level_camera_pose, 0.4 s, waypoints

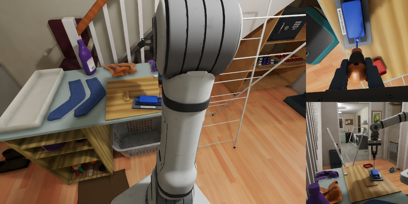R 38 370 552, 1 100 -1, 12 1 99, 27. Camera 568, 0 70 71, 100 0 0
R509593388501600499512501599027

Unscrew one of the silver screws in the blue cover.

R509593388501600499584500554017
